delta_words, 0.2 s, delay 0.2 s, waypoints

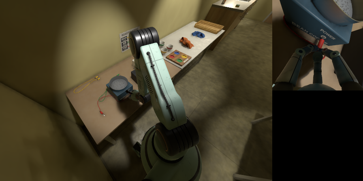R -43 725 468, -42 72 55, 72 -10 69, 9, tips 0 -7 146, -3 10 144, 18 -10 95. Base. Camera 772, 0 82 58, 100 0 0

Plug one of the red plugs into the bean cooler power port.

R left 4 down 1 away 6 tipnear 10 tipleft 10 close 4t500499499i508490499m500500501 B500500500
